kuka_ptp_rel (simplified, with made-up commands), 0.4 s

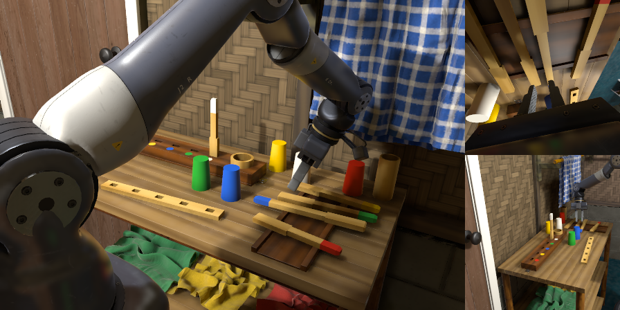R joints 18 63 57 19 75 57, 592 -97 72, -13 36 -92, -98 -16 8, 27. Torso joints 503. Base. Camera -135 -358 466, 79 46 -40, 51 -86 2

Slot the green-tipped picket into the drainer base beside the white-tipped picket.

PTP_REL {A1 8.73, A2 10.13, A3 -14.86, A4 10.11, A5 11.57, A6 -6.42}
